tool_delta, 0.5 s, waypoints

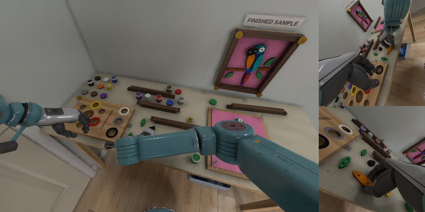R -53 541 247, 0 100 0, 43 0 90, 22, tips 15 26 125, 24 64 126, 6 62 125. L -285 410 238, 0 100 0, -77 0 -64, 20, tips 15 -29 124, 24 -64 125, 6 -65 125. Base. Head 0 49. Camera 555, 0 75 66, 100 0 0

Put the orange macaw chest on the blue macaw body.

R500500467500500500485t501505499i499496499m500498499 L500500500500500500501t499500500i500500500m500501500 E500500
